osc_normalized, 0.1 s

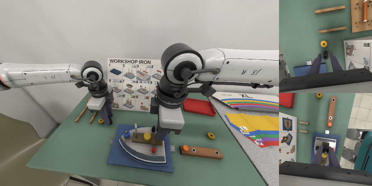R 334 -43 118, 0 0 -100, -100 -1 0, 23. L 423 202 43, 0 0 -100, 100 1 0, 36. Base. Camera 155 10 444, 77 9 -63, 12 -99 0

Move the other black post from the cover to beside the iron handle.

[0.001, 0.000, 0.113, 0.000, 0.000, 0.000, 1.00, 0.000, 0.000, 0.072, -0.006, -0.003, -0.001, 0.44, 0.000, 0.000, 0.000]
